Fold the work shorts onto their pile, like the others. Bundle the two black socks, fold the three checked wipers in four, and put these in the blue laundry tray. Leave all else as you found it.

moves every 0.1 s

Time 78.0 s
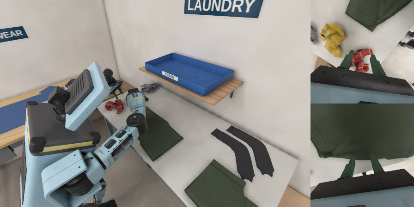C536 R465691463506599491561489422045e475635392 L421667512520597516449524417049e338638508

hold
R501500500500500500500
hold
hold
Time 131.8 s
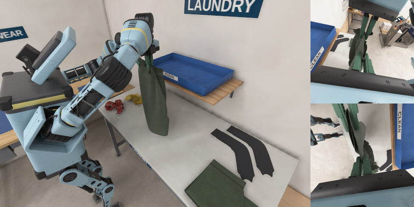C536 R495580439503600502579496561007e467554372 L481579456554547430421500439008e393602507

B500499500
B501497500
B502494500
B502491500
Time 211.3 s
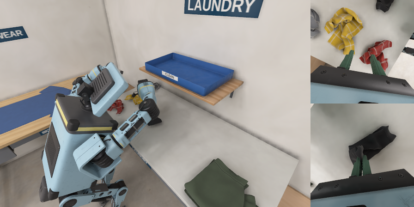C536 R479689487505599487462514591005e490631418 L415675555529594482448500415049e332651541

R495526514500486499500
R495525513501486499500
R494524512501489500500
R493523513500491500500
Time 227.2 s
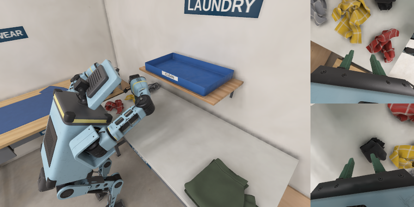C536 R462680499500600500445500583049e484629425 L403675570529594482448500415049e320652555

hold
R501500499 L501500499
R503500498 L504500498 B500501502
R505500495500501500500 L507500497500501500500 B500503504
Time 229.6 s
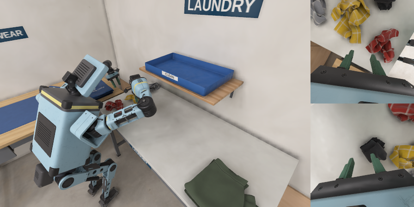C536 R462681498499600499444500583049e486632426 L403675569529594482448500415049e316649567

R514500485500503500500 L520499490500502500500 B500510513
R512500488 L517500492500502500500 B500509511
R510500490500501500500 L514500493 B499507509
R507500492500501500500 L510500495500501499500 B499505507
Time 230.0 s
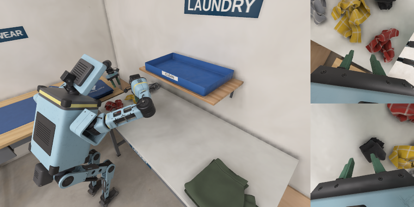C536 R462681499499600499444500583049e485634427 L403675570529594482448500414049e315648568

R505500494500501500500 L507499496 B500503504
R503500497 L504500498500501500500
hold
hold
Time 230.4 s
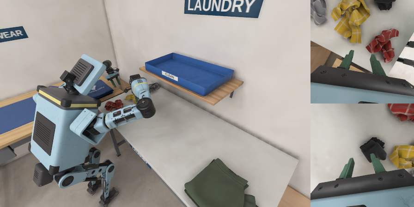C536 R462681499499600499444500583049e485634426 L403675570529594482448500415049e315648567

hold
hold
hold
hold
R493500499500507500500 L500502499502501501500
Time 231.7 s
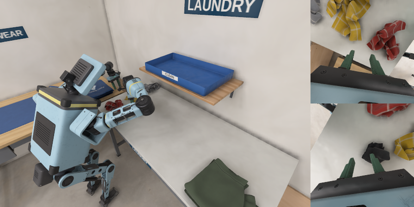C536 R450682498499600500487500599046e483631430 L403679568520598491443504418046e319647567

R484503500500516500500 L500505499504503503500
R485503500500516500500 L500505498504502503500
R485503501500517500500 L500505498504502503500
R485503501500517500500 L500506498504502503500
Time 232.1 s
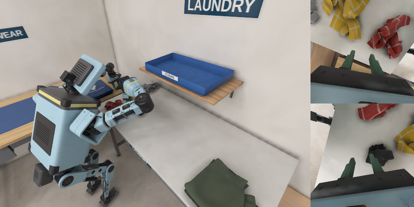C536 R443683498500600500512500599043e482630433 L403681567515599496439506421043e321647566

R485503501500517500497 L499506498504502504500
R486503501500517500500e495493508 L499505498504503504497
R486504501500516501500 L500505498503503503500
R486504502500516501500 L500506498503502503500
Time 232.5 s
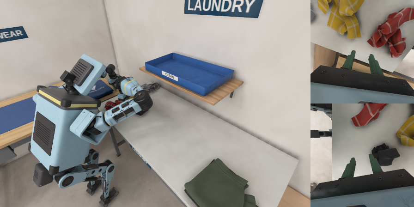C536 R435684499500600500540500592040e480627437 L403684566509600502435508424040e323646566

R486504502500517500500 L500506498503502503500
R486504503500517501500 L501505497501503502500
R486504503501517502500 L501505496499503500500
R485504503501517502497 L501506496498503500500
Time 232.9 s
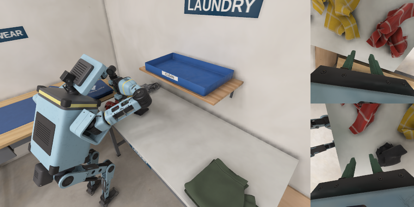C536 R429686500499600501563500578040e479626441 L403686565507600504432507427040e324647565

R485504503500516502500 L500506497498503500497
R486505503500516502500e495495508 L500506497498503500500
R486506504501517502500e494494508 L500507496
R486506504501517502500 L501507496499502500500
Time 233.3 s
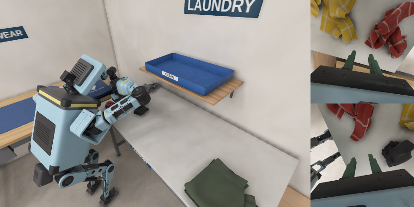C536 R423688502497600502580502559037e477625445 L403689563507600501429505429037e324649565

R486506504501517502500 L501506496498503500500
R487506505501517501500 L501506496498503500500
R486507505500516501500 L500506496498503500500
R486507505500516502500 L500506496498503500500
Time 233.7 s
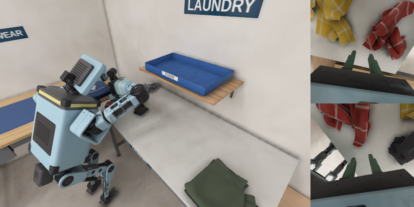C536 R417691504496600504593503537037e474624450 L404692562506600498426503433037e324651565

R487507505501517502497 L500506496498503500497
R487507505501517502500 L500507495498503501497
R487508506501516502500 L501507495498503500500
R487508506501517502500 L501507496498503500500
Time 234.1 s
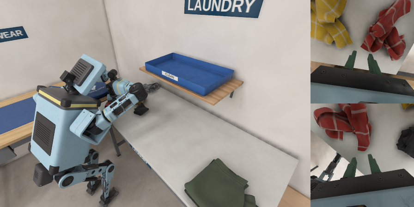C536 R412694506494600506599505516034e472624454 L404694560506600495423501436034e325653565

R488507506501516502500e492496510 L500506496e500500501
R493504504500509501500 L500503497499501500500
R498501501 L500501499500501500500
hold
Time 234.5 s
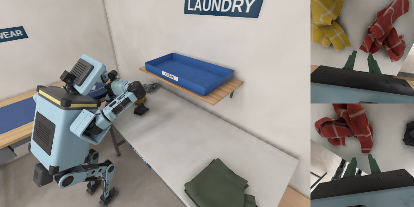C536 R408696508494599508600507498034e469623457 L404696559506600493422500438034e325653565

L500500500
hold
hold
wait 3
R500506502499503498497 L500504499501506501500
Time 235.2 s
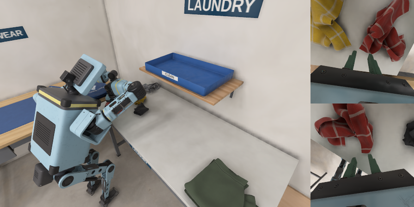C536 R408696508494599508600507498034e469623457 L404696559505600494422500438034e325653565

R500511503497506496493 L500508498502513503497
R500513504496507496500 L501511498502515504500
R500513503497506496496 L501511499502515503500
R501514501497506496500 L500512500503515503500
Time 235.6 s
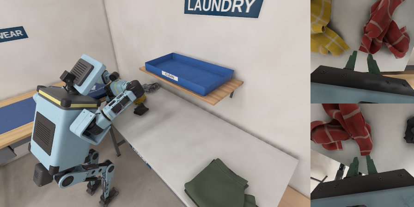C536 R408702510500600503599501489023e466623463 L404701558500600496410498456031e328654564

R501514500496506496500 L499512500503513503500
R500514501 L499513499501508502500
R500515501 L498514499
R500515500 L498515499
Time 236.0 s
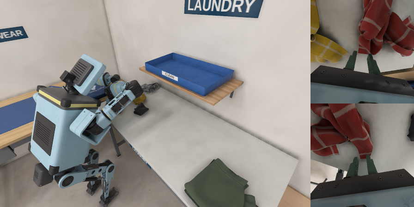C536 R408707510503600500599497483023e464626467 L404706558496600498406496468031e329657564

R500514500 L498514499
R500509500 L498509500
R500503500500501500500 L499503500500500500497
L500500500
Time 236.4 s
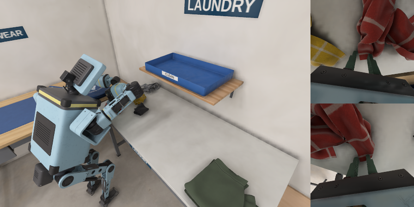C536 R408712510503600500598497483023e464628468 L403710558496600498406496467031e328659564

hold
hold
hold
R500501500 L499501502500496500500
R500502500 L498502506500488500500
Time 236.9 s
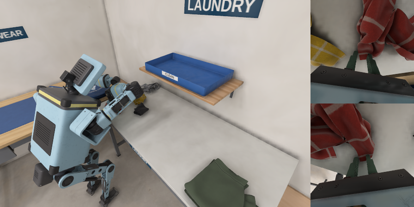C536 R408712510503600500598497483023e464628468 L403711558496600498406496465028e328659564

R500503500 L498503507500487500500
R500503500 L499503504
R500503500 L499503501
R500503500 L499504500
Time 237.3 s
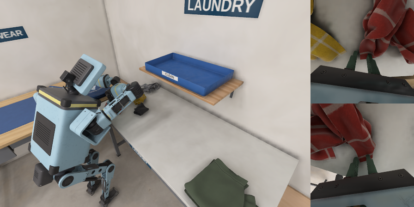C536 R408713510503600500598497483023e464629468 L402712560496600498411496455028e327660564

R500503500 L500504500
L500504500
L500504500500500500500
R500503500
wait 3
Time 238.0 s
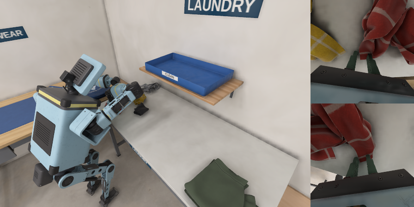C536 R408714510504600500598496483024e464629468 L402712560497600498411496455028e327661564

hold
R501503500500500500495 L500504500500500500497
L499504499
R501503499499500500493 L499503499500500500494
L499504499
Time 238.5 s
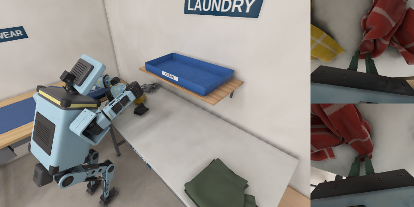C536 R408714510504600500598496483015e463629468 L402712559497600499411497455020e327661564

R501503500500499500496 L499504500499500501493
L498504499
R502503500499500499496 L498504499499500501495
L498503500499500502500
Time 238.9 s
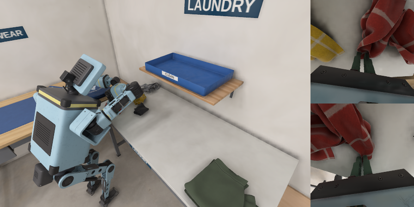C536 R409714510505600500598495483007e463629468 L401712559496600498411495455011e327661565

R502503500500500499497 L498504500499500502496
R502503500500500499500
L499504499500500501495
R502503499 L499504499
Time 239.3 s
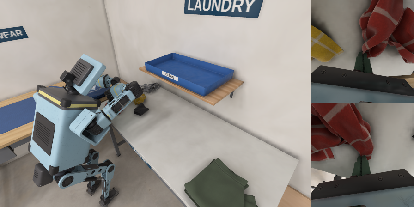C536 R409713510506600500598494483002e463628469 L401712559494600497411493455002e327661564

L499504499
R502502500 L499504499499500500500
hold
R501503500
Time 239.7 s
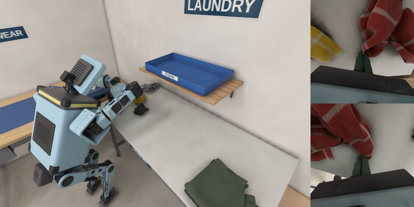C536 R409713510506600500598494483002e463628468 L400712559494600497411493455002e327661564

hold
hold
R502493499499497500500 L498494501500498499500
R503482499499493501500 L497485501501497499500
R503475499500491503500 L497477502502496498500
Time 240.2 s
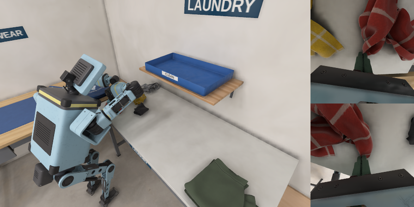C536 R410708510505600499599495490002e464627467 L400708559495600498413495452001e326659565

R503473498500491503500 L496475500501496498500
R504472499500491502500 L496474500501496498500
R505471500500491502500 L495473501501496498500
R506470500500490501500e504488487 L495471501501495498500
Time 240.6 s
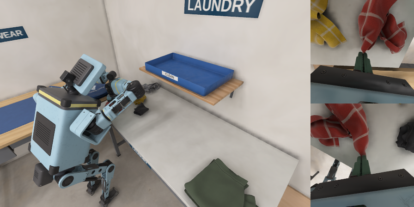C536 R412696509502600500600498504002e467623461 L398696560499600499416499446001e323654566

R506469499500488500500e502485487 L495470500502494498500
R507467499501486499500 L494468500502492498500
R509466500502484498500 L492466500502491498500e493477500
R511464501502484498500e501492492 L491464498502491499500e490469499
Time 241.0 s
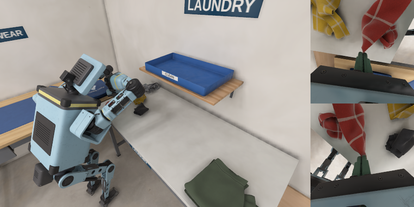C536 R416681509503600503597496526002e468617455 L395681560502600503423503436001e320647566

R511463501501484498500e504496489 L491462498502491498500e491469498
R512463500502484497500e504500491 L491463498502491498500e491472496
R513461501502484497500 L491461498502492498500e490467494
R513460503502484498500 L492460497502492498500e492469493
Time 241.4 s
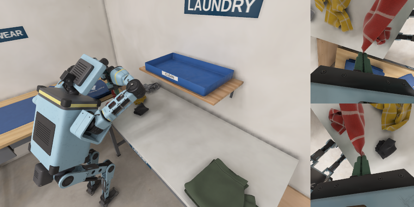C536 R421664510506600507587492548002e470616450 L391664559505600506432508427001e315632565

R513461504502484498500 L492461497502491498500e493471492
R513462505503486498500 L493462498502493497500e491471491
R514462506504488498500 L494461498501496496500e491475491
R514462508504488499500 L495462497500497495500e493483493
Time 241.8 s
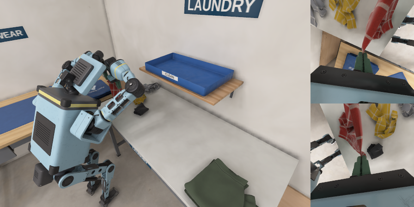C536 R427647512506599513575487565002e469612446 L388647557510599509439513422001e311621561

R515460509504489499500 L495461497501497495500e495484493
R517460510504489499500 L495460498501496495500e496482492
R518460510504489498500 L495460497501497495500e497482491
R519461511504489498500 L495460497501497496500e498483490
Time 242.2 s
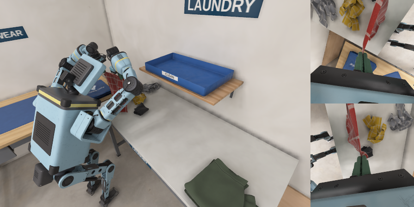C536 R435629517504598520563482576002e467608445 L386629556517598510444518419001e309613558

R518463511504490499500 L495463499501497496500e499484490
R512477507503494499500 L496477500
R507493502
L497500503
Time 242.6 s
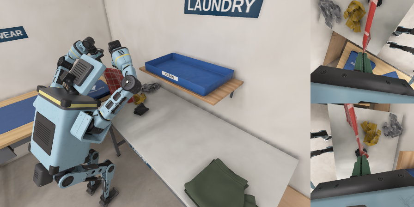C536 R438621519503597524556479580002e465606446 L385621554521597510446520418001e309609555

R504501499
hold
R503500498 L498499503501499501500
R502499499498502498500 L499498504501498501500
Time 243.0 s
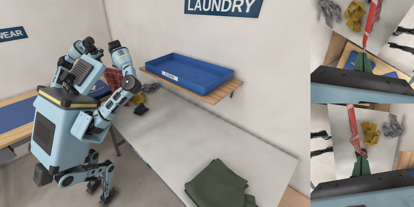C536 R438620519503597524556479580002e465606446 L385620555521597511447520418001e309608555

hold
L498500504501499501500
hold
L498501502
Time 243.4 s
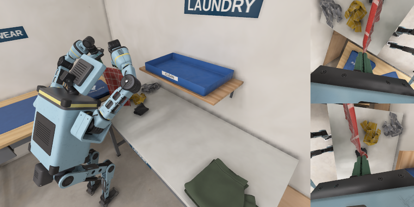C536 R438620520503597523556479580002e464605447 L386620555520597511447521417001e310608554

hold
B500499500
B499497499
B498494498
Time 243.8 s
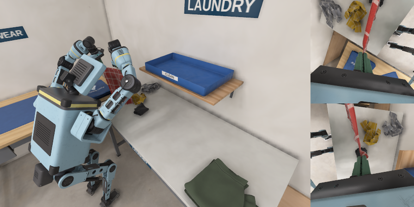C536 R438620519504597523557479580002e464605446 L386620554520597511447521418001e310608554

B498492497
B498489496
B497486495
B496484494
